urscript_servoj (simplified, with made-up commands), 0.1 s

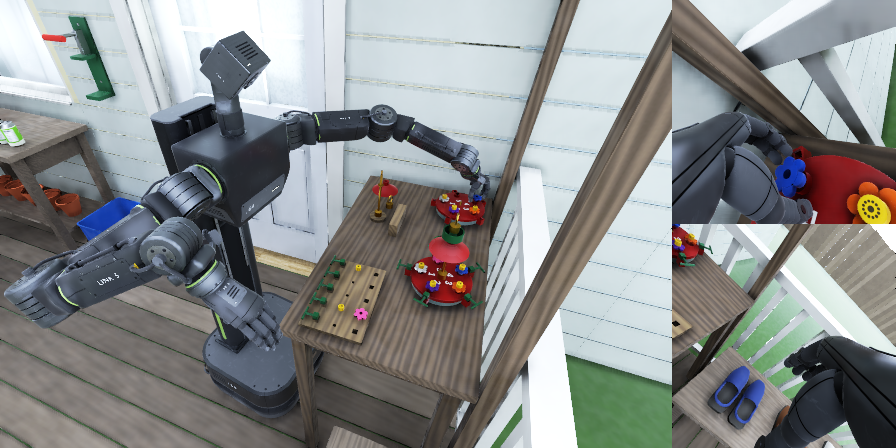R joints 140 98 -113 125 88 -81 19, 402 -379 248, 0 0 -100, 99 17 0, 81, tips 13 -10 103, 18 89 104, 3 90 105, -11 90 102, -24 88 86. L joints 93 46 -117 48 71 -56 74, 648 529 66, 2 1 -100, -51 -86 -2, 44, tips 13 -11 104, 20 -68 105, 5 -68 105, -8 -34 52, -18 -34 48. Torso joints 676. Base. Camera 711 -630 774, -38 68 -62, 88 48 0
right: servoj([2.4517, 1.7109, -1.9765, 2.1834, 1.5411, -1.4092, 0.3352])
right: rq_move(0)
right: set_thumb([0.013, -0.010, 0.103])
right: set_index([0.018, 0.089, 0.104])
right: set_middle([0.003, 0.090, 0.105])
right: set_ring([-0.011, 0.090, 0.102])
right: set_little([-0.024, 0.088, 0.086])
left: servoj([1.6291, 0.8094, -2.0444, 0.8343, 1.2421, -0.9849, 1.2932])
left: rq_move(116)
left: set_thumb([0.013, -0.011, 0.104])
left: set_index([0.020, -0.068, 0.105])
left: set_middle([0.005, -0.068, 0.105])
left: set_ring([-0.008, -0.034, 0.052])
left: set_little([-0.018, -0.034, 0.048])
set_torso([0.676])
set_base([0.000, 0.000, 0.0000])

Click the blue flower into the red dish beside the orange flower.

left: servoj([1.6344, 0.8108, -2.0437, 0.8369, 1.2422, -0.9897, 1.2911])
left: rq_move(114)
left: set_thumb([0.012, -0.011, 0.104])
left: set_ring([-0.008, -0.034, 0.054])
set_base([0.000, 0.000, 0.0001])
